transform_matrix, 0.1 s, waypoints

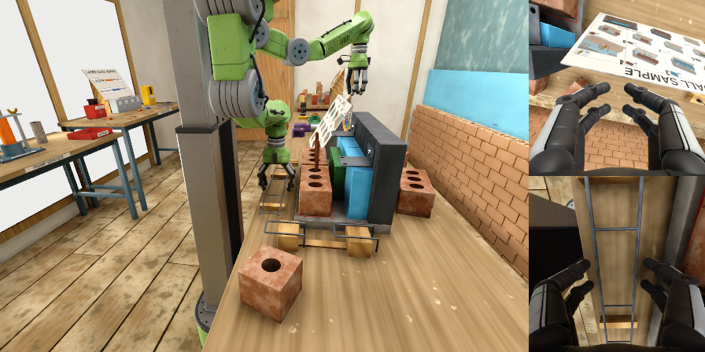R 111 -3 767, 0 1 -100, 100 -1 0, 74, tips 18 -45 147, 18 45 147, -18 45 147, -18 -45 147. L 414 375 1049, 0 0 -100, -21 98 0, 19, tips 18 17 146, 18 -17 147, -18 -17 147, -18 17 146. Base. Camera 206 -831 1167, -15 90 -40, 99 15 -3
right matrix: 0.014 1.000 -0.002 0.111 1.000 -0.014 0.005 -0.003 0.005 -0.002 -1.000 0.767; gripper: 0.074; thumb: 0.018 -0.045 0.147; index: 0.018 0.045 0.147; middle: -0.018 0.045 0.147; ring: -0.018 -0.045 0.147
left matrix: -0.977 -0.211 0.001 0.414 -0.211 0.977 0.001 0.375 -0.001 0.001 -1.000 1.049; gripper: 0.019; thumb: 0.018 0.017 0.146; index: 0.018 -0.017 0.147; middle: -0.018 -0.017 0.147; ring: -0.018 0.017 0.146
base: 0.000 0.000 0.000

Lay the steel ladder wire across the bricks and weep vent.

right matrix: 0.015 1.000 0.002 0.111 1.000 -0.015 0.002 -0.003 0.002 0.002 -1.000 0.766; gripper: 0.053; thumb: 0.018 -0.033 0.147; index: 0.018 0.034 0.147; middle: -0.018 0.033 0.147; ring: -0.018 -0.034 0.147
left matrix: -0.979 -0.203 -0.001 0.415 -0.203 0.979 0.005 0.375 0.000 0.005 -1.000 1.049; thumb: 0.018 0.018 0.146; index: 0.018 -0.018 0.147
